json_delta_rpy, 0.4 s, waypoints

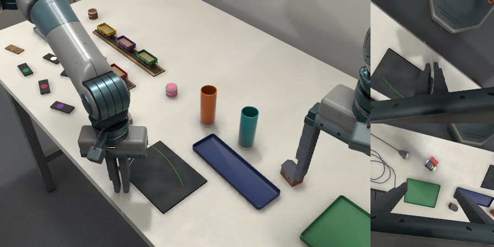R 579 -395 245, 0 0 -100, 0 100 0, 128. L 464 12 13, 0 0 -100, -67 74 0, 9. Camera 166 -479 737, 52 50 -69, 69 -72 -1

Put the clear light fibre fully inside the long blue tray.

{"right": {"position": {"x": 0.1, "y": -0.1, "z": -0.1}, "rotation": {"roll": -0.1, "pitch": -0.1, "yaw": 0.0}}, "left": {"position": {"x": 0.6, "y": -0.2, "z": 6.9}, "rotation": {"roll": 0.1, "pitch": 0.1, "yaw": 0.4}, "grip": 0.00}}
